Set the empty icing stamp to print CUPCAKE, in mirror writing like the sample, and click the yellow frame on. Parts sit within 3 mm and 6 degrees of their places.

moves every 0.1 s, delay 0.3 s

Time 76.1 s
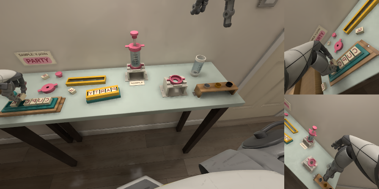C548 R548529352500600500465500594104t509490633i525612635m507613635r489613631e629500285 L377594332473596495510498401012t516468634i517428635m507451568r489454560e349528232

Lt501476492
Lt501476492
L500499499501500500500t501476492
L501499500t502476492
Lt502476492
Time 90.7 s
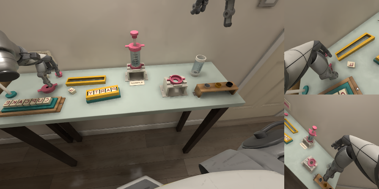C548 R548529351500600500465500594104t509490633i525612635m507613635r489613631e629500284 L401592356502600497509497400041t512488634i516410635m507453580r489457571e356528256

L527504515502499500500
L522506512502499501500
L519508510502499501500e514507519
L512506506501499500500e509505512
Le503502504
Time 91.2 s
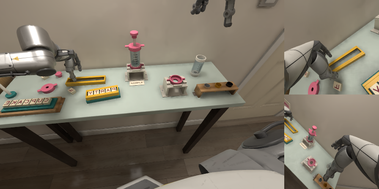C548 R548529351500600500465500594104t509490633i525612635m507613635r489613631e629500284 L423596370500600499509499400041t512488634i516410635m507453580r489457571e366533275

hold
hold
hold
hold
L499508499
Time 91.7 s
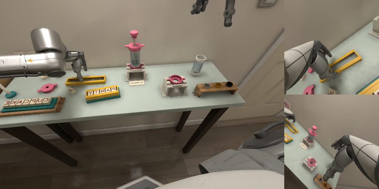C548 R548529351500600500465500594104t509490633i525612635m507613635r489613631e629500284 L427598372500600500510500400041t512488634i516410635m507453580r489457571e370534280

L498517498
L498520498
L499517499
L500512499
L500507498
L500503498
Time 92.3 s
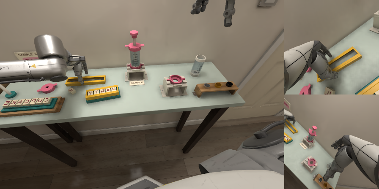C548 R548529351500600500465500594104t509490633i525612635m507613635r489613631e629500284 L426604372500600500510500400041t512488634i516410635m507453580r489457571e369538281

hold
hold
Lt500497500i500502500
Lt501494500i500505500
Lt501491500i500508500
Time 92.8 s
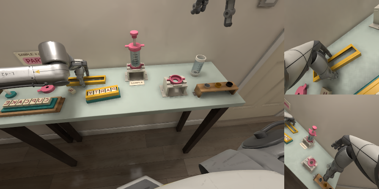C548 R548529351500600500465500594104t509490633i525612635m507613635r489613631e629500284 L426608372500600500510500400041t512488634i516410635m507453580r489457571e369541281

Lt502491500i500510500
Lt501492500i500507500
Lt500497499i501507499
Lt501478495i503525494m500500497r500499498
Lt504461487i506541485r500500497
L500498499t505455483i507545481m500500496r500500497
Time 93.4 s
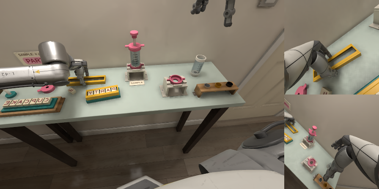C548 R548529351500600500465500594104t509490633i525612635m507613635r489613631e629500284 L426608372500600500510500400029t513481634i516418636m507453580r489457571e369541281

L500493499t506452481i509547479m500500497r500500497
L500487499t505453481m500500497r500500497
L499482499t505454482i509549479m500500497r500500497e501486499
L499480498t505456482i509550478m500500497r500500497
L500486498t504456483m500500497r500499497
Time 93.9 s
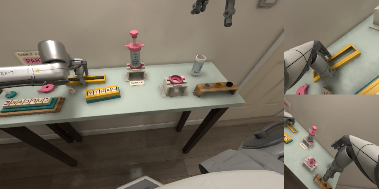C548 R548529351500600500465500594104t509490633i525612635m507613635r489613631e629500284 L427607372500600500510500400026t514478634i515419635m507453575r489456567e369541281

Lt504456483m500500497r500499497
Lt504456482m500500497
Lt504456482m500499497r500499498
L499499499t504456482
Lt504456482r500499499
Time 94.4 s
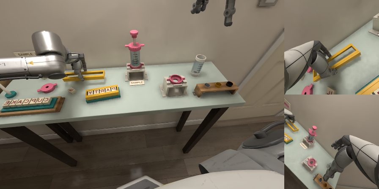C548 R548528351500600500465500594104t509490633i525612635m507613635r489613631e629500284 L427600372500600500510500400026t514477633i516418635m507452570r489455562e369535280

Lt504456482r500499499
L498499499t503456482
Lt503456482
L499499498t503456482
Lt503456482i508551478
Lt503456482
L495497495t503456482
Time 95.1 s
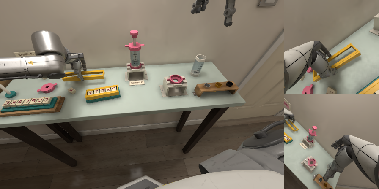C548 R548528351500600500465500594104t509490633i525612635m507613635r489613631e629500284 L426600372500600500510500400026t514477633i516418635m507452568r489454560e369535280

L487493489t503457483
L477489480500501501500t503457483
L467486471t503457483
L461485466499499500500t503457483e477485460
L458485464499498500500t503457483
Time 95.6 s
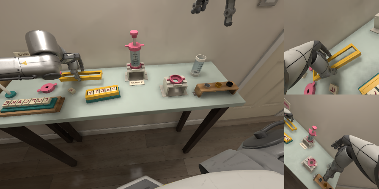C548 R548528351500600500465500594104t509490633i525612635m507613635r489613631e629500284 L424599370500600500510500400026t514477633i517418635m507452568r489454560e367534278

L458488465499498500500t503457483
L458491464499498500500t503457483
L458494463t503457483
L459497463499500499500t503457483
L464499466500501499500t503457483e491493455
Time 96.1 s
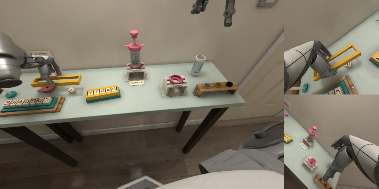C548 R548528351500600500465500594104t509490633i525612635m507613635r489613631e629500284 L402592352499600499511500401026t514477633i517418635m507452568r489454560e355529256

L472500473t503457483
L479502479t503457483
L483507482500500500500t503457483
L487507486t503457483
L494503492t503457483
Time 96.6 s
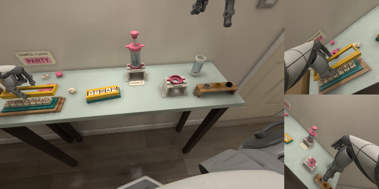C548 R548529352500600500465500594104t509490633i525612635m507613635r489613631e630501285 L385592337500600500511500401026t514477633i517418635m507452568r489454560e349526231

Lt503457483
Lt503457483
Lt503457483
Lt503457483
Lt503457483
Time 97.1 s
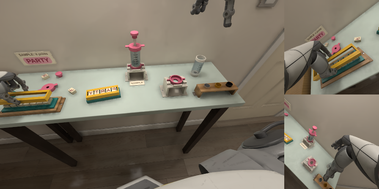C548 R548529352500600500465500594104t509490633i525612635m507613635r489613631e630500285 L379594331500600500511500401026t514477633i517418635m507452568r489454560e349526224

Lt503457483
L501500499t503457483
Lt503457483
Lt503457483
Lt503457483
Lt503457483
L500504498t503457483
L499510498t503457483
L499513498t503457483
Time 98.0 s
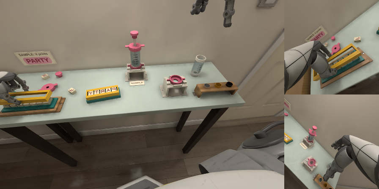C548 R548529352500600500465500594104t509490633i525612635m507613635r489613631e629500285 L379594331500600500511500401026t514477633i517418635m507452568r489454560e348526224

L500512498500500499500t503457483
L500509499t503457483
L500506499t503457483
L500504499t503457483
L500503499t503457483
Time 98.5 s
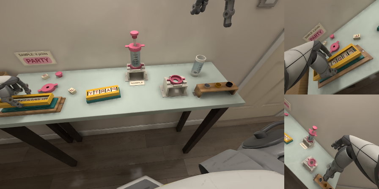C548 R548529352500600500465500594104t509490633i525612635m507613635r489613631e630500285 L379599330500600500511500401026t514477633i517418635m507452568r489454560e348529225

Lt503457483
Lt503457483
L501499499t503457483
Lt503457483
Lt503457483
